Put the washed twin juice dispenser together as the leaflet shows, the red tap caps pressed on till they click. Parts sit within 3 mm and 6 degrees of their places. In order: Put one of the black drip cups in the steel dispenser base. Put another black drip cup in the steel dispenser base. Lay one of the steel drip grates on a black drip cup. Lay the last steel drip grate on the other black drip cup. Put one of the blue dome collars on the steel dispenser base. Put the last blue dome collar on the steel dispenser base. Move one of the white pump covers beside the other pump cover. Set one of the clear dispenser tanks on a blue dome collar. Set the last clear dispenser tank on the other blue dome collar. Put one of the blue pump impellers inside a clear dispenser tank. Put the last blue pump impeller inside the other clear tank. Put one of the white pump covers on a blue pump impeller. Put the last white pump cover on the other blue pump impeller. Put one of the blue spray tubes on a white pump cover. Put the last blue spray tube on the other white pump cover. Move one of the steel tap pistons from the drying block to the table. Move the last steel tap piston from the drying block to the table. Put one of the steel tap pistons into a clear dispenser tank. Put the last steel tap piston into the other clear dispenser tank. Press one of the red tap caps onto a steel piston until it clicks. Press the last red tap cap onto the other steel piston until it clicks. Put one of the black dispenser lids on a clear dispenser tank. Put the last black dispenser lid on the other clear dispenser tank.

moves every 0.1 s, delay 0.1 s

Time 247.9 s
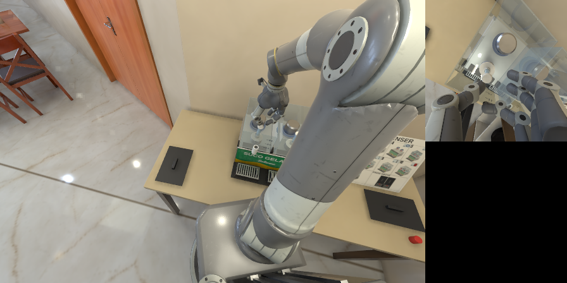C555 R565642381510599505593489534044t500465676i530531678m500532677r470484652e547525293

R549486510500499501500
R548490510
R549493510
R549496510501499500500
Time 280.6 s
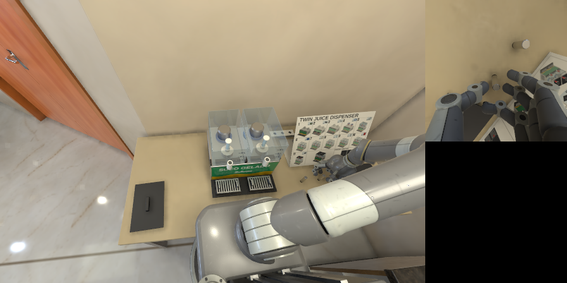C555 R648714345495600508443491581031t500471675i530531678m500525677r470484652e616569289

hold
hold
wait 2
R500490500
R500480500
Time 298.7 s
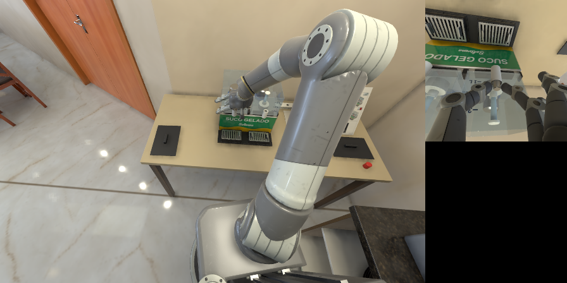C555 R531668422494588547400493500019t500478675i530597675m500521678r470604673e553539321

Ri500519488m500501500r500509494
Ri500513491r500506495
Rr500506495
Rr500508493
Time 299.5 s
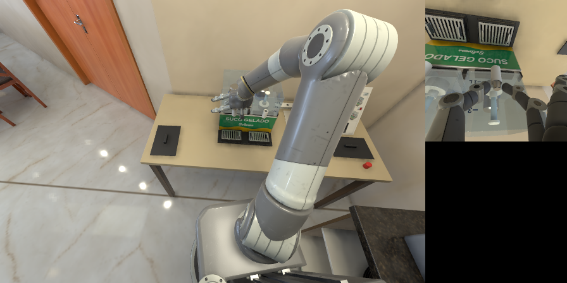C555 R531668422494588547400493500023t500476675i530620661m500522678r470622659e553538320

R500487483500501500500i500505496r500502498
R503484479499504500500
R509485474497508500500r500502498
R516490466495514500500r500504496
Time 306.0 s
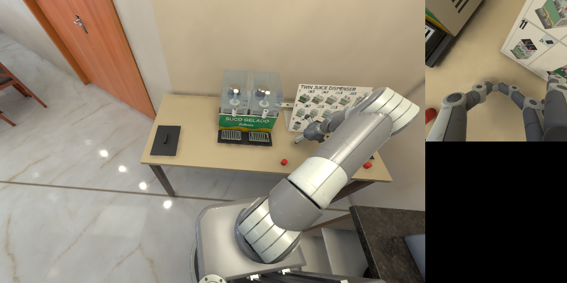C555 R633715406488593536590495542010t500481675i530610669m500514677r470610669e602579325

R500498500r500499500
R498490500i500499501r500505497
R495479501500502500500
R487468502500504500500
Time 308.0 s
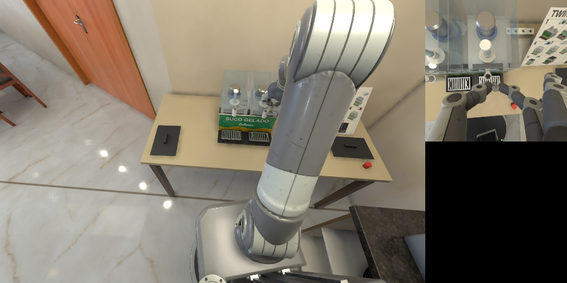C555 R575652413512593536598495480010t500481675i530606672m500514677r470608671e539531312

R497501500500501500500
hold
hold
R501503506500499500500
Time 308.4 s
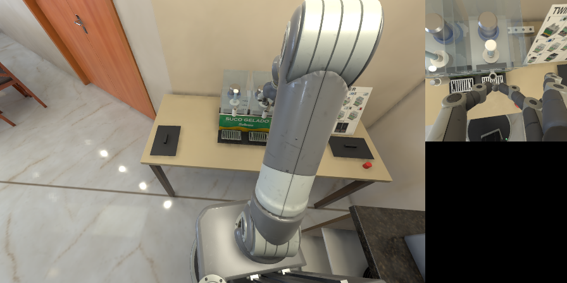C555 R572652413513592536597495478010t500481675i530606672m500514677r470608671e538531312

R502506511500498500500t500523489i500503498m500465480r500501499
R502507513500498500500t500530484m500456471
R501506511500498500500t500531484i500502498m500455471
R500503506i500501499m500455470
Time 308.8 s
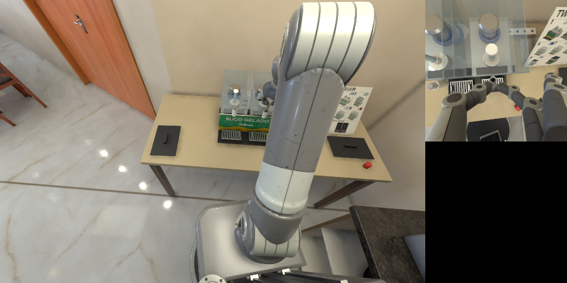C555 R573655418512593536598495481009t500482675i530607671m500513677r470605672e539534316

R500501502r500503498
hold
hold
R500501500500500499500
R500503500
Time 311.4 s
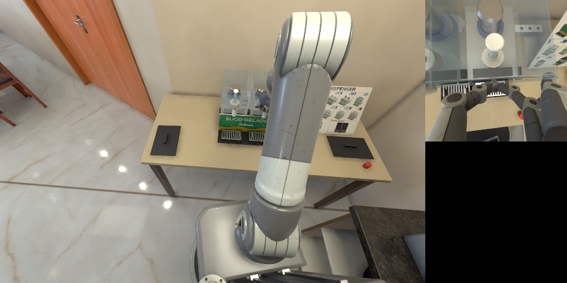C555 R573668420513592537598494481008t500482674i530603673m500514677r470604673e540539324

R500500499
hold
hold
Rt500523489i500502499m500464479
Rt500508497i500501499m500486495r500501499
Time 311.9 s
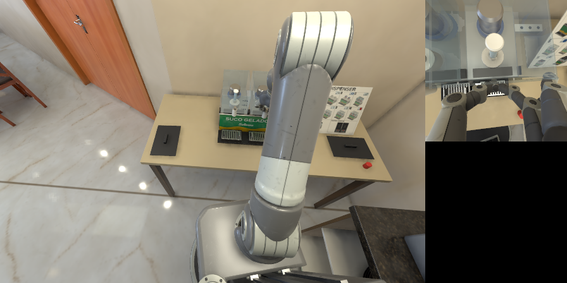C555 R573668419513592536598494481008t500482674i530603673m500514677r470604673e540539324

Rt500499500i500501500m500501500r500501500
Rt500498500m500502500
Rt500497500i500499501m500503500r500502499
Rt500497500i500499501m500503500
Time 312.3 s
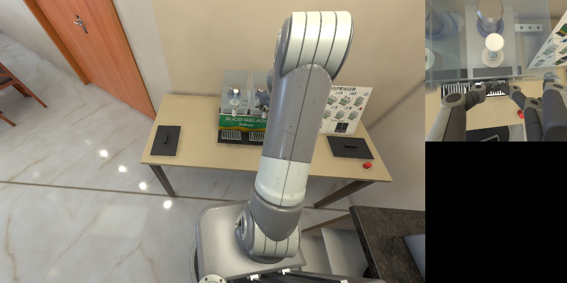C555 R573668419513593536598494481014t500479675i530604673m500517678r470605672e540539324

Rt500497500i500503498m500504500r500502499
Ri500503498r500502499
Ri500508495m500503500r500507496
Ri500507495r500512491
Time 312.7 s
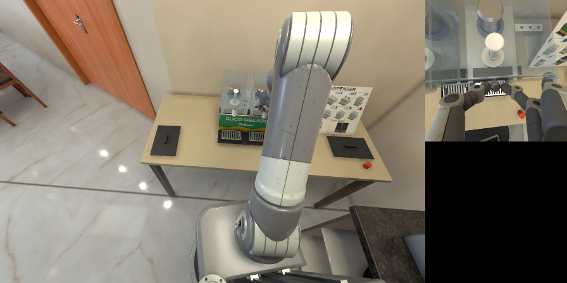C555 R573668419513593536598494481021t500477675i530605672m500521678r470608671e540539324

Rt500499501i500513491
Ri500510493m500501500r500510492
Ri500516487r500508493
Ri500510491
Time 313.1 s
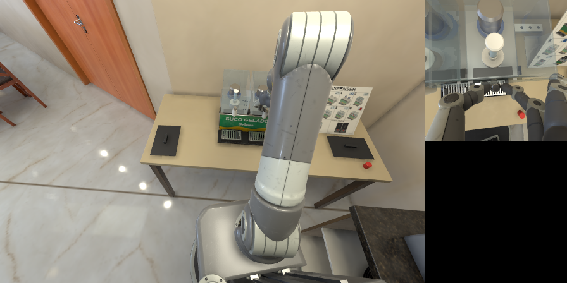C555 R573668419513593536598494481023t500475676i530617664m500522678r470620661e540539324

R501498500i500507494r500504497
R501497500i500504497r500502498
R500497499
hold
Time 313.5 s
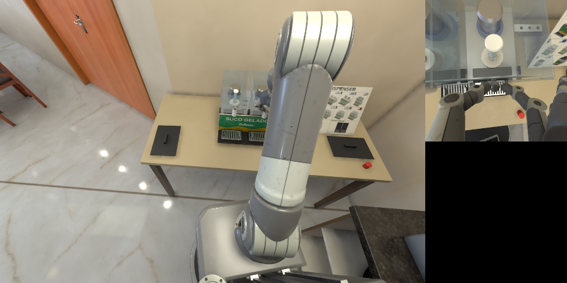C555 R573667419513592536598494481023t500475676i530624657m500522678r470624657e540538323

R500500500
Ri500501499
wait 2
Rt500505500m500495500
hold
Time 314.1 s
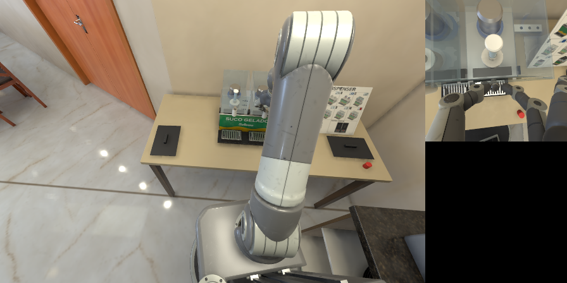C555 R573667419513593536598494481022t500476676i530623659m500521678r470624657e540538323

Rt500505500
Rt500501500m500495500
Rt500499500m500495500
Rt500499500m500495500
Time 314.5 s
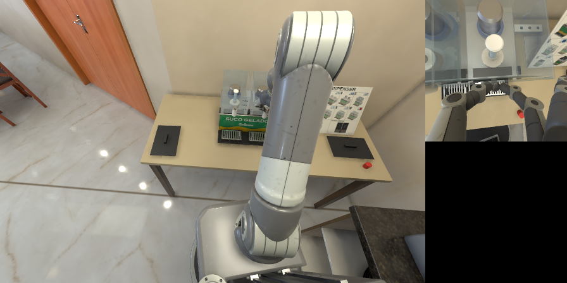C555 R573667419513593536598494481014t500479676i530623659m500516678r470624657e540538323

Rt500508497i500501499m500492496r500499501
Rt500521491i500498502m500474486r500495504
Rt500532484i500494505m500460474r500493506
Rt500533483i500492507m500456471r500492506
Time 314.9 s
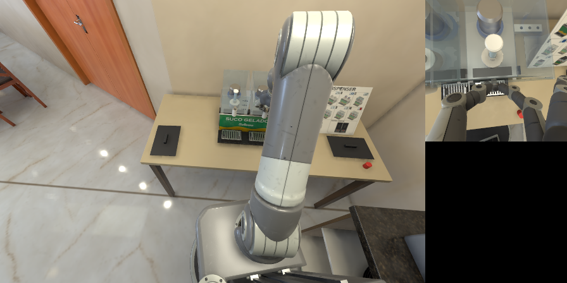C555 R573667419513593536598494481009t500481675i530620661m500514677r470620660e540539323

Ri500491507r500492506
Ri500493505r500492506
Rr500492505
Ri500497502r500492505
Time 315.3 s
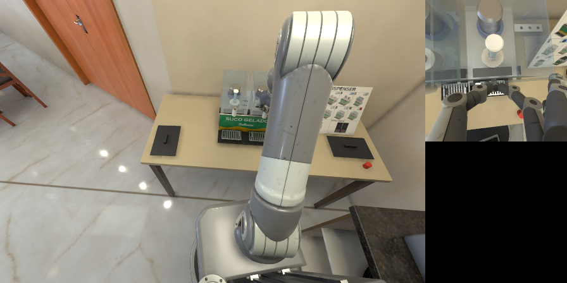C555 R573667419513593536598494481008t500482675i530610669m500514677r470611667e540539323

Ri500496502r500492505
Ri500496502r500492505
Ri500496503r500492504
R500498499i500494503r500492504
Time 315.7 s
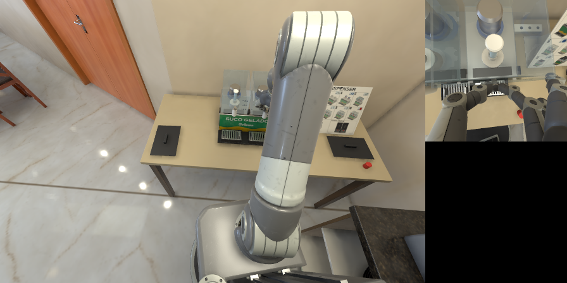C555 R573667419513593536598494481008t500482675i530606671m500514677r470601673e540539323

Ri500496502r500494503
Ri500502498
hold
hold
R500501500t500535480m500450464
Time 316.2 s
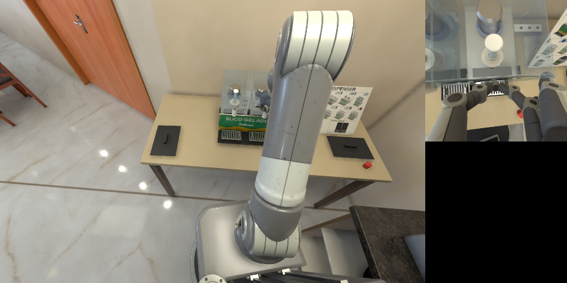C555 R573667419513592536598494481008t500482675i530601675m500514677r470595676e540538323

R500504500t500536479m500449462
R500505501m500448462
R500508501t500536479
R500510501
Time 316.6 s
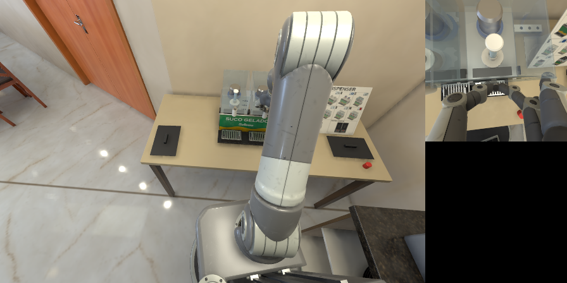C555 R573668419513592536598494481008t500483675i530601674m500514677r470595676e541539324

R500511500
R500511500
R500509500
R500507499
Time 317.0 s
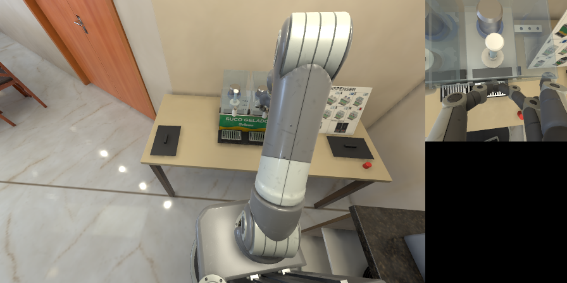C555 R573668420513592537598494481008t500483674i530602674m500514677r470595676e541539325

R500504499
R500501499
R500499499
R500498499
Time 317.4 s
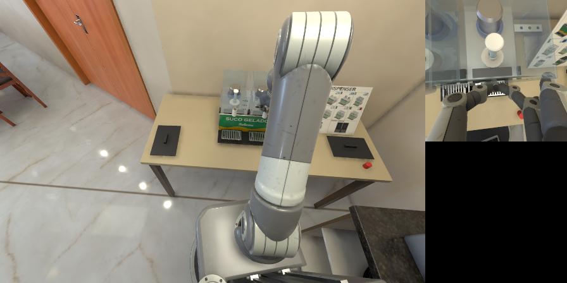C555 R573668419513592536598494481008t500483674i530602674m500514677r470595676e540539324

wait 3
Rt500519491i500503498m500470484
Rt500499500i500501500m500499500
Rt500499500m500501500
Rt500498500i500501499m500502500
Rt500498500m500503500
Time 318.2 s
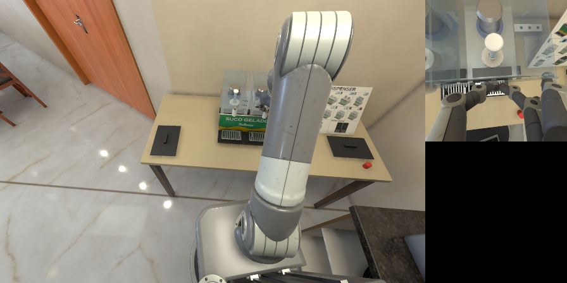C555 R573668419513592536598494481013t500480675i530602674m500516678r470595676e540539323

Rt500497500m500503500r500502499
Rt500497500i500505497m500504500r500505497
Rt500498500i500510494r500512494
Ri500515490r500519489
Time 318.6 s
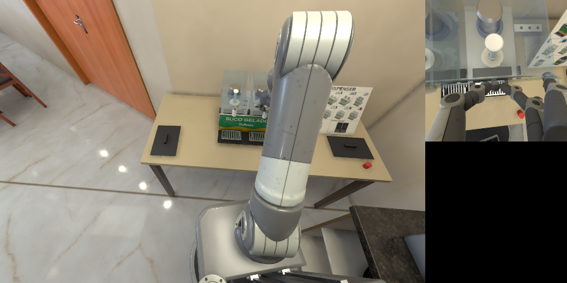C555 R573667419513592536598494481020t500477675i530604672m500520678r470598674e540539323

Ri500515489m500502500r500519488
Rt500499500i500511491r500515489
Ri500506495r500510492
Ri500505496r500506495
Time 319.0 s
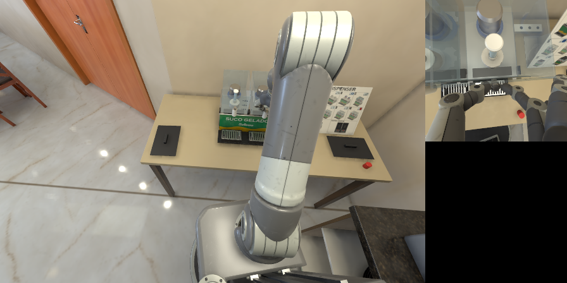C555 R573667419513592536598494481023t500476675i530619662m500522678r470619661e540539323

Ri500505496r500504497
hold
hold
Ri500502498
R500501500
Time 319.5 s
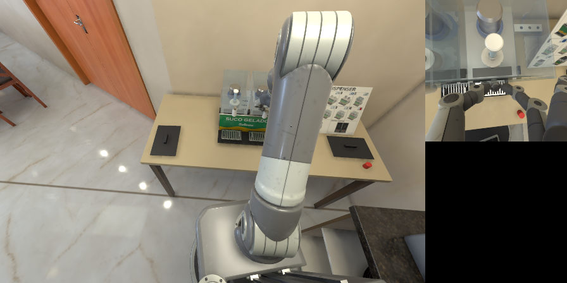C555 R573667419513593536598494481023t500476675i530623659m500522678r470625657e540539323

hold
hold
hold
R500496492t500490500m500509500
R500491485t500488500m500511500
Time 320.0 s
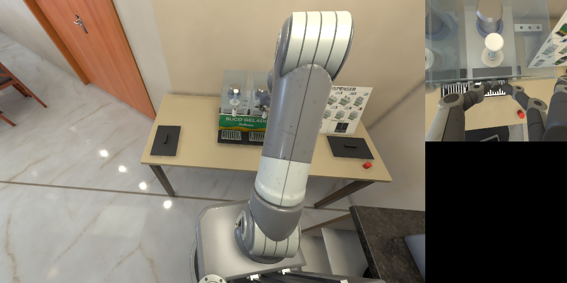C555 R573668418513593536598494481024t500476675i530623659m500523678r470625657e540538322

R503487482501498500500
R507489480501496500500
R513499478501494500500
R516509476501493500500
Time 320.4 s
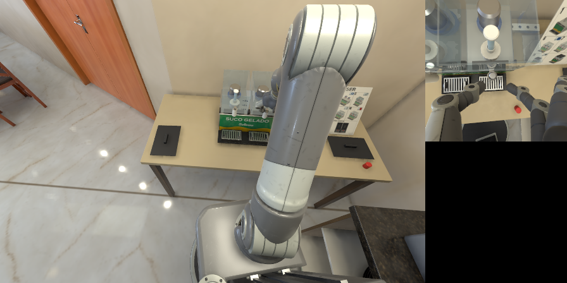C555 R575663410511592538599494485045t500465675i530623659m500533678r470625657e544533314

R518514476501492500500
R518517476501492501500e528501491
R517519476501492501500e529503492
R516520477502492501500e533504491
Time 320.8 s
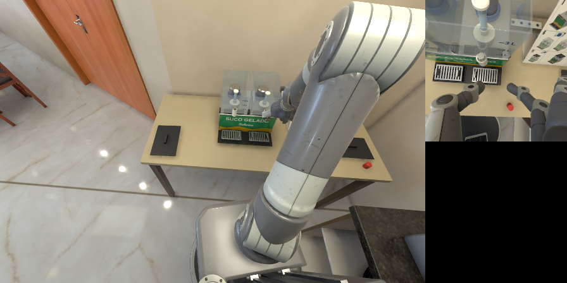C555 R583670399506591540600494497046t500464675i530623659m500533678r470625657e556533310

R517521477502493501500e536506490
R517521478501493500500e538509489
R516522478501492500500e541511486
R515523478502492501500e544514484
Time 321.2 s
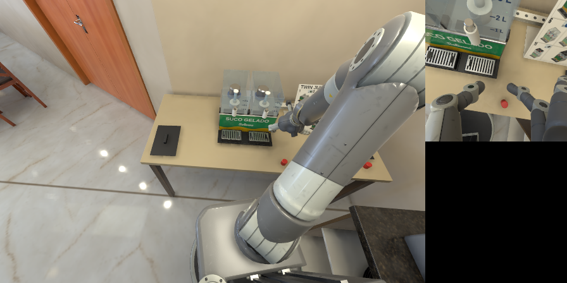C555 R590679389501590543599494509046t500464675i530623659m500533678r470625657e573537305

R516524478502493501500e546517482
R518528476502493501500e549522479
R519533474502491501500e554530475
R519538474502491501500e555537472
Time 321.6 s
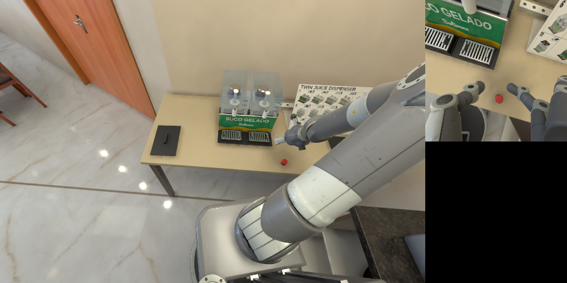C555 R598692379495589545598495520046t500464675i530623659m500533678r470625657e595547296

R518541476502492501500e550541474
R513538482501494500500e539538481
R507529489500497500500
R503518495500499500500
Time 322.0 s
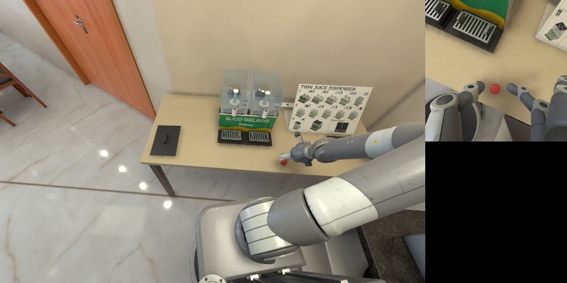C555 R604708370489588546595496531046t500464675i530623659m500533678r470625657e612563288

R501508498
hold
hold
hold
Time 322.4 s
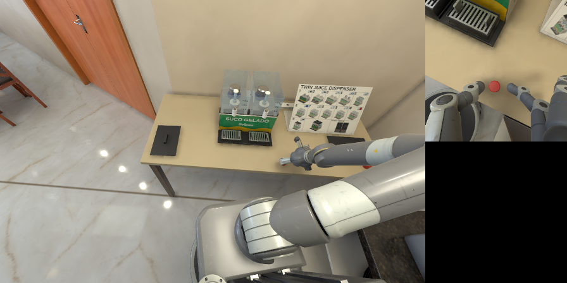C555 R605712369489588546595496531046t500464675i530623659m500533678r470625657e614565288

R500508500
R500517500
R500521500
R500519500
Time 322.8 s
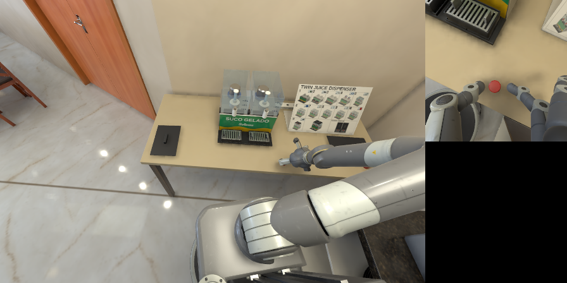C555 R605717369489588546595496531046t500464675i530623659m500533678r470625657e617571288

R499515500
R500510500
R500505500
hold
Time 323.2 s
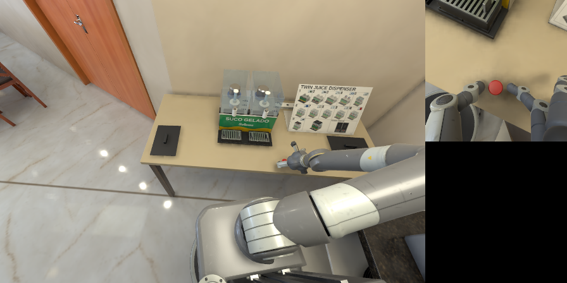C555 R605723369489588546595496531046t500464675i530623659m500533678r470625657e620577288

hold
hold
Rt500503500i500502498m500496500
Rt500504500
Rm500496500
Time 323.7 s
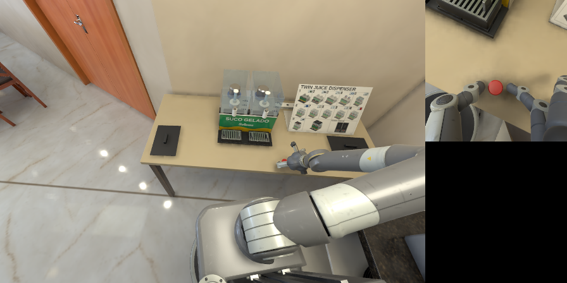C555 R605723369489588546595496531042t500466675i530622659m500531678r470625657e620576288

Rt500504500m500496500
Rt500504500m500496500
Rm500496500
Rt500503500m500496500
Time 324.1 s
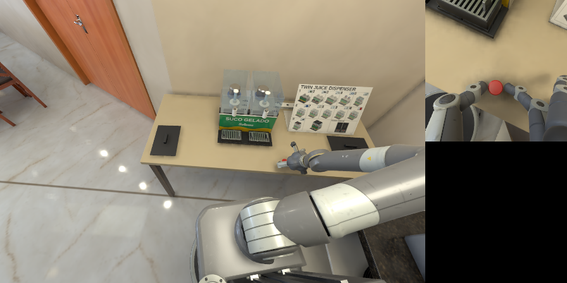C555 R605723369489588546595496531033t500470675i530622659m500526678r470625657e620576288

Rt500503500m500496500
Rt500503501m500496501
Rt500503500m500496500
Rt500503499i500502498m500493497
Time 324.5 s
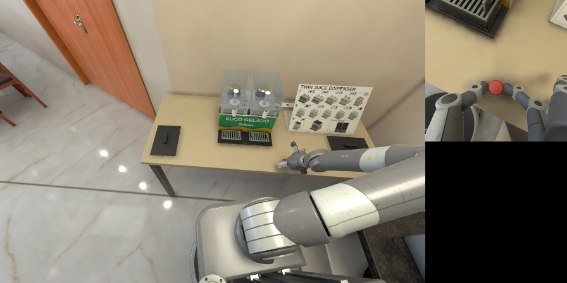C555 R605723369489588546595496531027t500472676i530622659m500523679r470625657e620576288

Rt500513495i500499501m500478490r500496503
Rt500523491i500495504m500466483r500493506
Rt500525490i500492506m500464482r500493506
Rt500525490i500491506m500464482r500492506
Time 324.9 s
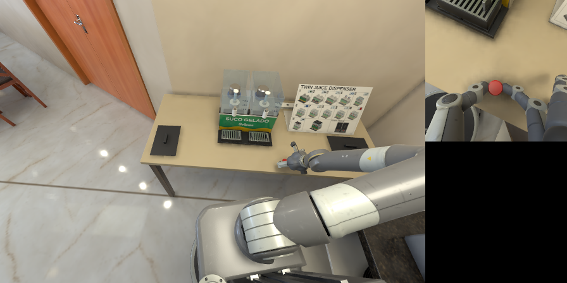C555 R605723369489588546595496531023t500474675i530617664m500521677r470619662e620576288

Ri500492506r500492506
Ri500492505m500463482r500492506
Ri500492505r500492505
hold
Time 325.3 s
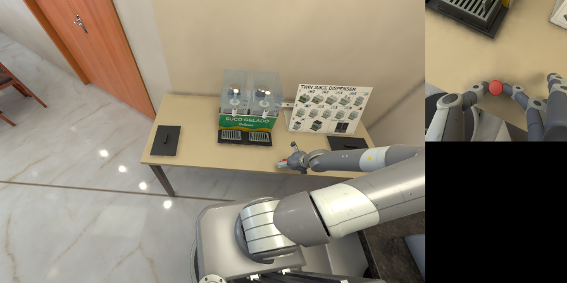C555 R605723369489588546595496531023t500474675i530606671m500521677r470609669e620576288

R500499500i500493504
R499490501r500495503
R497480503500501500500i500495502r500494503
R493469508500503500500
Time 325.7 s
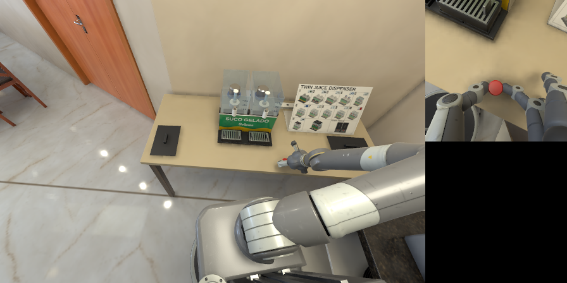C555 R604718370489588546595496531023t500474675i530599675m500521677r470602673e618572288

R489461513500504500500i500497501r500496502
R486457518500505500500i500496501r500496502
R484457520500507500500
R483457522500507500500
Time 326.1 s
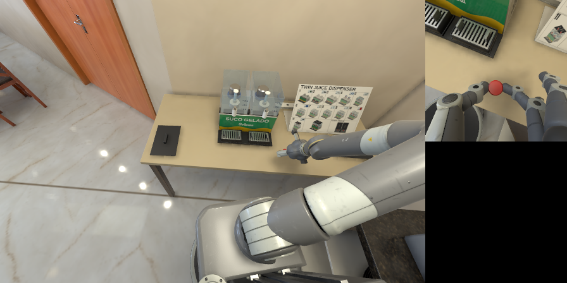C555 R599700377493588547597496522023t500474675i530594676m500521677r470597676e604554293

R482458523500507500500
R481461523500507500500
R481463523500508500500
R483466521500507500500e446475515
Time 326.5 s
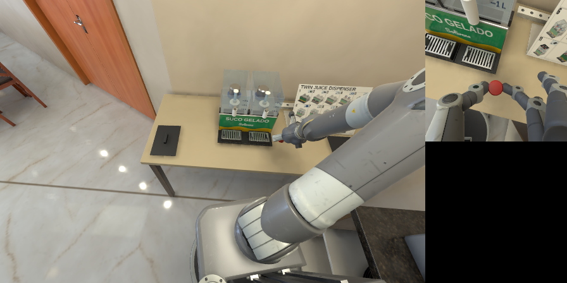C555 R590682387499588547599496510023t500474675i530594676m500521677r470596676e580539300

R485469520500506500500e452481511
R486472519500506500500e457485508
R485473519500506500500e460489505
R485474519499506500500e463491503
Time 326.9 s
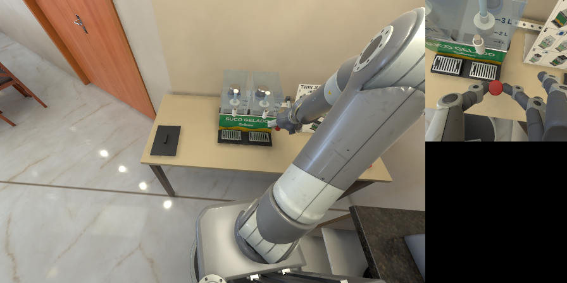C555 R584669396503588547600496501023t500474675i530594676m500521677r470596676e560532304

R485475519499507500500e467493503
R483474521500508500500e469494502
R482475523500508499500e472496502
R484482521500507499500
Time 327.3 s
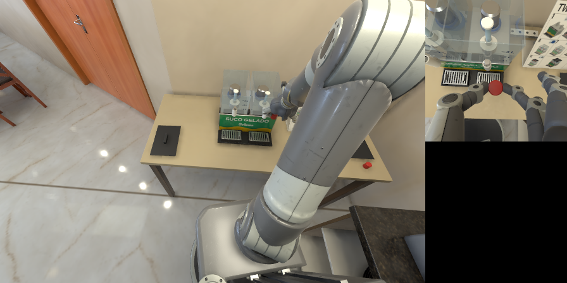C555 R576657405509588546599496490023t500474675i530594676m500521677r470596676e547529305

R488494516500505500500
R492501510500503500500
hold
hold
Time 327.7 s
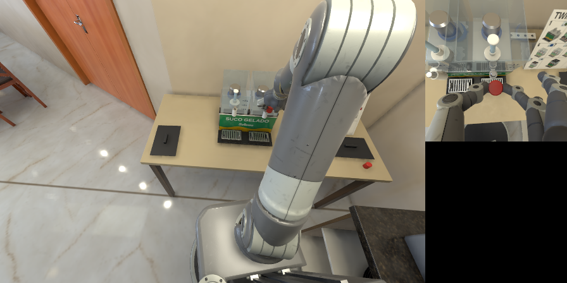C555 R572656410511588546599495485023t500474675i530594676m500521677r470596676e542530307

hold
hold
R501503509
R502506518
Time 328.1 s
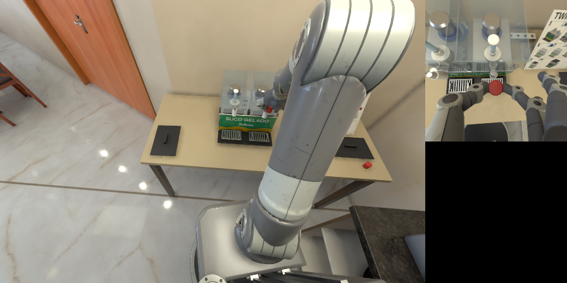C555 R573656411511588546599495485023t500474675i530594676m500521677r470596676e542530309

R502508521
R502507518499500501500
R501503510
hold
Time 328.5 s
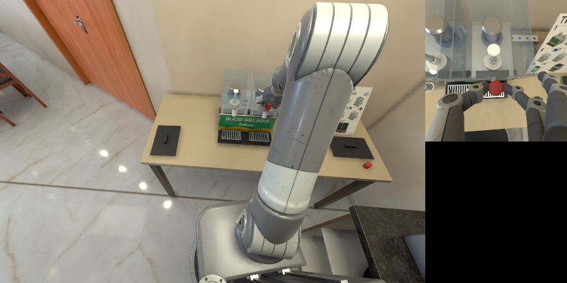C555 R573659418510589544599496485023t500474675i530594676m500521677r470596676e543534315

hold
hold
R500502500
R500505500
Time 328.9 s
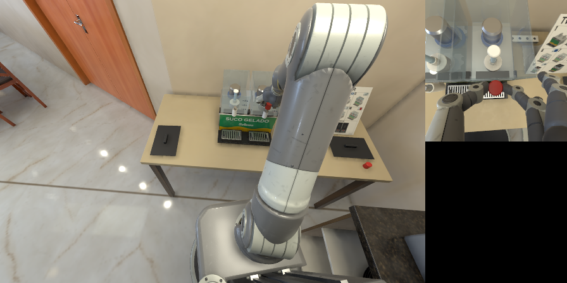C555 R573659419510589545599496485023t500474675i530594676m500521677r470596676e543534316

R499507499
R499509499
R500513500501500499500
R500516501
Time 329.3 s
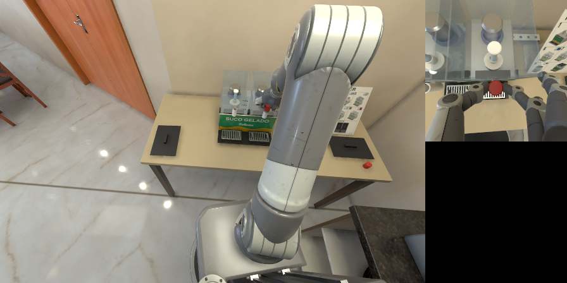C555 R573664418511589545599496485023t500474675i530594676m500521677r470596676e544535318

R500514501500500500500
R500511499
hold
hold
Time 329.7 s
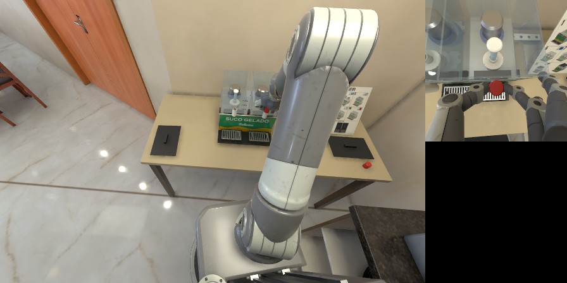C555 R574666419511588546599496484023t500476674i530594676m500522677r470596676e545536320

hold
R500499500500500500500
R501489500
R501483500
